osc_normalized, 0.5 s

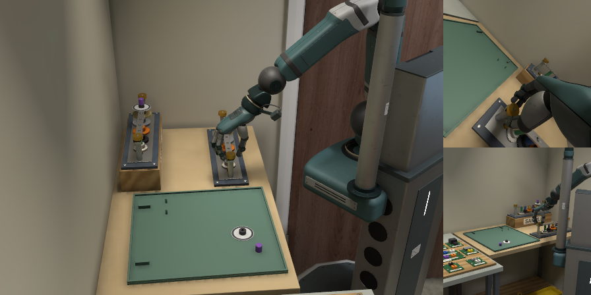R 262 360 889, 0 0 -100, 52 85 0, 29, tips 15 24 124, 24 69 125, 7 69 125. Base. Camera -690 1231 1641, 65 -57 -49, -66 -75 0

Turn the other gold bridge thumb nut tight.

[0.143, 0.024, 0.001, 0.000, -0.001, -0.070, 0.38, 0.000, 0.000, 0.000, 0.000, 0.000, 0.000, 0.000, 0.000, 0.000, 0.000, 0.000, 0.000]
